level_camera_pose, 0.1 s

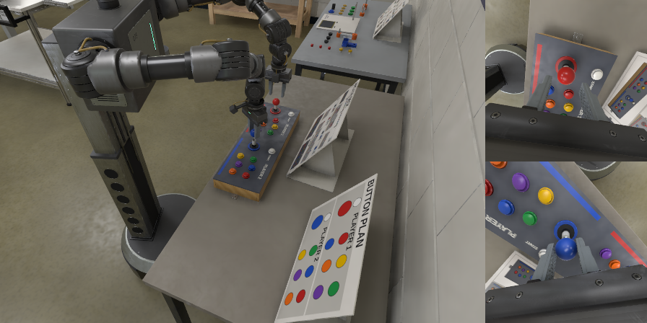R 38 773 943, 0 100 1, -52 -1 85, 33. L 150 751 1201, 0 100 0, 93 0 -37, 46. Base. Camera 907, -1 70 71, 100 1 0
R510693486500600501448499585033 L537688550500600500593500463046 B500500500

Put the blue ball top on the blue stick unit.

R510694486500600499448501585000
